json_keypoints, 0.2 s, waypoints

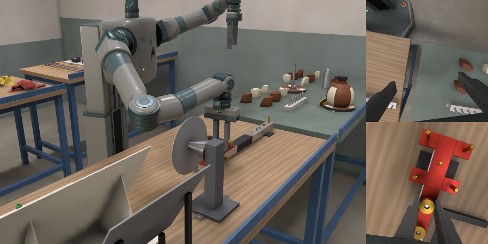R 542 -268 61, 0 0 -100, -98 18 0, 29. L 447 376 370, 0 0 -100, 0 100 0, 128. Base. Camera 830 -1605 648, -30 89 -33, 95 31 -1
{"right": {"points": [542.3, -268.3, 181.3, 566.3, -272.4, 61.4, 518.5, -263.9, 61.3]}, "left": {"points": [447.1, 376.5, 490.0, 446.8, 450.5, 370.0, 446.8, 302.5, 370.0]}, "base": [0.0, 0.0, 0.000]}

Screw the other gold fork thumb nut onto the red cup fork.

{"right": {"points": [542.0, -268.1, 181.8, 573.2, -273.6, 61.8, 510.7, -262.5, 61.8]}, "left": {"points": [446.7, 376.4, 490.1, 446.4, 450.4, 370.1, 446.5, 302.4, 370.1]}, "base": [0.0, -0.1, 0.000]}
